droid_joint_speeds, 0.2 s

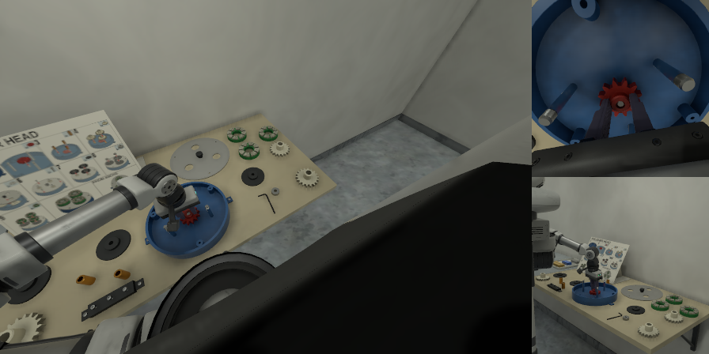R joints -77 104 101 135 94 68 121, 603 71 49, 13 0 -99, -1 100 0, 29. Torso joints 619. Base. Camera 236 -35 603, 54 -29 -79, -47 -88 0

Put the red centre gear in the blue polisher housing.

[-0.01, 0.00, 0.01, 0.01, 0.01, -0.01, 0.00, 0.60, 0.000, 0.000, 0.000, 0.00]
